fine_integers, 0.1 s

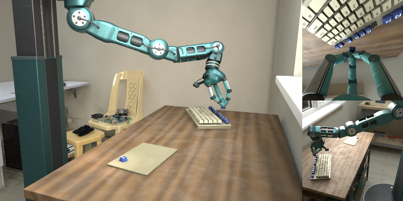R 692 37 95, 40 -16 -90, 79 56 25, 1, tips 0 -11 153, 10 6 153, -3 2 150. Base. Camera 477 -1101 319, -9 98 -19, 100 9 0
69165,3676,9471,12891,23668,723,93,0,-1107,15275,1033,597,15278,-286,165,15015,0,0,0

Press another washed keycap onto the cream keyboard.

68329,7847,9521,9527,26058,856,0,0,-181,14797,-129,-82,14602,431,-272,14524,-5,1,3
